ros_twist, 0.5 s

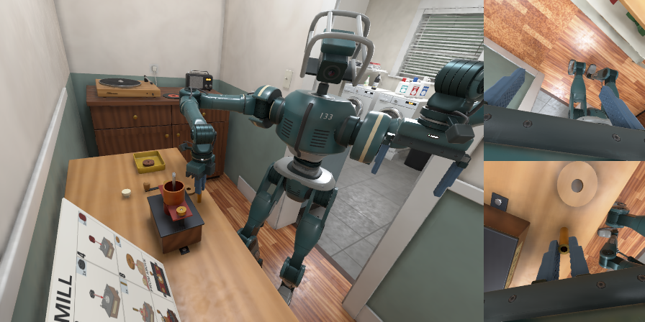R 441 -212 60, -1 -1 -100, -97 -23 1, 15. L 357 312 316, 0 0 -100, 0 -100 0, 110. Base. Camera 912 220 529, -76 -45 -47, -56 82 13

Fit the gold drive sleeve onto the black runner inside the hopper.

right_twist: {linear: {x: 0.017, y: 0.006, z: 0.088}, angular: {x: 0.00, y: 0.00, z: 0.11}}
right_gripper: {position: 0.000}
left_twist: {linear: {x: 0.000, y: 0.000, z: 0.000}, angular: {x: 0.00, y: 0.00, z: 0.00}}
left_gripper: {position: 0.110}
cmd_vel: {linear: {x: 0.000, y: 0.000}, angular: {z: 0.000}}
